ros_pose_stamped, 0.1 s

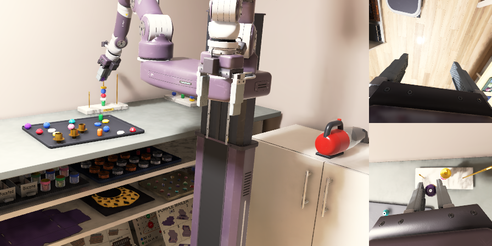R -60 -724 179, 8 -52 -85, -99 -15 -1, 27. L 324 364 309, 0 0 -100, 0 100 0, 94. Base. Camera 1077 1025 534, -67 -69 -26, -72 69 5
right_pose: {position: {x: -0.0602, y: -0.7241, z: 0.1788}, orientation: {x: 0.727, y: -0.628, z: 0.211, w: 0.178}}
right_gripper: {position: 0.0271}
left_pose: {position: {x: 0.3236, y: 0.3640, z: 0.3089}, orientation: {x: 0.000, y: -1.000, z: 0.001, w: 0.001}}
left_gripper: {position: 0.0940}
base: {forward: 0.0000, left: 0.0000, turn_left: 0.000}

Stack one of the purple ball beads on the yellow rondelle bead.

right_pose: {position: {x: -0.0927, y: -0.7436, z: 0.1875}, orientation: {x: 0.702, y: -0.655, z: 0.204, w: 0.190}}
right_gripper: {position: 0.0187}
left_pose: {position: {x: 0.3234, y: 0.3638, z: 0.3090}, orientation: {x: 0.000, y: -1.000, z: 0.001, w: 0.000}}
